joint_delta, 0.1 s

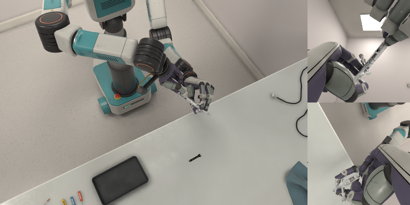R joints 114 18 -97 62 -59 76 23, 662 11 1135, 63 52 -57, -68 2 -73, 7, tips 18 29 104, 18 66 105, 6 36 86, -9 32 78, -18 32 70. L joints 32 -6 -10 93 -41 -9 76, 711 51 1081, 89 -45 -12, -34 -46 -82, 21, tips 14 -29 122, 23 -65 122, 5 -66 123, -8 -29 64, -17 -31 56. Torso joints 368. Camera 1019 -266 1928, -42 20 -89, 45 89 -1

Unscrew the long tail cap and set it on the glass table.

R464532530489596455613499t500500501i499501501m500500499r500500500l501500500 L500500500500500500500485t503477491i500509498m500512496r500500499l501500501
